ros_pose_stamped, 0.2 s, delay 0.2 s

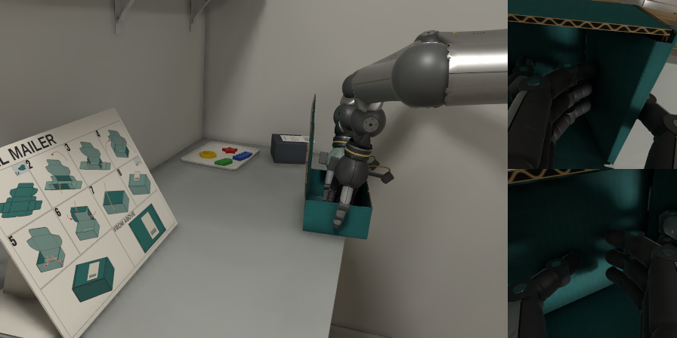R 537 -148 876, 0 39 -92, -3 92 39, 23, tips 0 -20 143, 23 21 147, 0 21 146, -23 21 147. L 524 -56 895, 16 0 -99, -10 100 -2, 32, tips 0 41 145, 23 -6 146, 0 -8 146, -23 -8 147. Base. Camera 494 920 1325, 23 -92 -33, -96 -26 7
right_pose: {position: {x: 0.5373, y: -0.1484, z: 0.8764}, orientation: {x: -0.015, y: 0.979, z: 0.201, w: 0.002}}
right_gripper: {position: 0.0234}
right_thumb: {thumb_x: 0.0000, thumb_y: -0.0200, thumb_z: 0.1434}
right_index: {index_x: 0.0230, index_y: 0.0212, index_z: 0.1468}
right_middle: {middle_x: 0.0000, middle_y: 0.0211, middle_z: 0.1463}
right_ring: {ring_x: -0.0230, ring_y: 0.0211, ring_z: 0.1467}
left_pose: {position: {x: 0.5240, y: -0.0563, z: 0.8946}, orientation: {x: -0.049, y: 0.996, z: -0.006, w: 0.078}}
left_gripper: {position: 0.0319}
left_thumb: {thumb_x: 0.0000, thumb_y: 0.0412, thumb_z: 0.1451}
left_index: {index_x: 0.0230, index_y: -0.0056, index_z: 0.1459}
left_middle: {middle_x: 0.0000, middle_y: -0.0083, middle_z: 0.1465}
left_ring: {ring_x: -0.0230, ring_y: -0.0077, ring_z: 0.1468}
base: {forward: 0.0000, left: 0.0000, turn_left: 0.000}

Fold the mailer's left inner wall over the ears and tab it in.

right_pose: {position: {x: 0.5345, y: -0.1475, z: 0.8627}, orientation: {x: -0.015, y: 0.979, z: 0.205, w: -0.002}}
right_gripper: {position: 0.0428}
right_thumb: {thumb_x: 0.0000, thumb_y: -0.0395, thumb_z: 0.1490}
right_index: {index_x: 0.0230, index_y: 0.0216, index_z: 0.1464}
right_middle: {middle_x: 0.0000, middle_y: 0.0215, middle_z: 0.1464}
right_ring: {ring_x: -0.0230, ring_y: 0.0216, ring_z: 0.1464}
left_pose: {position: {x: 0.5225, y: -0.0384, z: 0.8870}, orientation: {x: -0.047, y: 0.996, z: -0.020, w: 0.078}}
left_gripper: {position: 0.0300}
left_thumb: {thumb_x: 0.0000, thumb_y: 0.0439, thumb_z: 0.1452}
left_index: {index_x: 0.0230, index_y: -0.0120, index_z: 0.1478}
left_middle: {middle_x: 0.0000, middle_y: -0.0081, middle_z: 0.1464}
left_ring: {ring_x: -0.0230, ring_y: -0.0077, ring_z: 0.1469}
base: {forward: 0.0000, left: -0.0001, turn_left: 0.000}
